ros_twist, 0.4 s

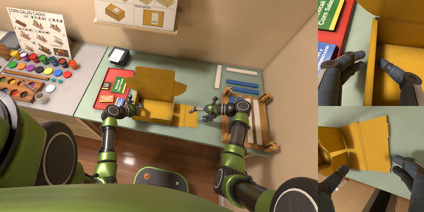R 500 -130 74, 4 50 -86, -1 -86 -50, 83, tips 0 -51 145, 12 49 147, -12 49 147. L 509 251 44, 68 6 -73, 8 -100 0, 22, tips 0 20 145, 12 -19 146, -12 -19 146. Base. Camera 95 13 891, 45 10 -89, 21 -98 0

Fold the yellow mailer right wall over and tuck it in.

right_twist: {linear: {x: 0.000, y: 0.000, z: 0.000}, angular: {x: 0.00, y: 0.00, z: 0.00}}
right_gripper: {position: 0.084}
right_thumb: {thumb_x: 0.000, thumb_y: 0.000, thumb_z: 0.000}
right_index: {index_x: 0.000, index_y: 0.000, index_z: 0.000}
right_middle: {middle_x: 0.000, middle_y: 0.000, middle_z: 0.000}
left_twist: {linear: {x: -0.004, y: -0.009, z: 0.111}, angular: {x: 0.20, y: 0.07, z: -0.10}}
left_gripper: {position: 0.034}
left_thumb: {thumb_x: 0.000, thumb_y: 0.016, thumb_z: 0.000}
left_index: {index_x: 0.000, index_y: -0.015, index_z: 0.000}
left_middle: {middle_x: 0.000, middle_y: -0.015, middle_z: 0.001}
cmd_vel: {linear: {x: 0.000, y: 0.000}, angular: {z: 0.000}}
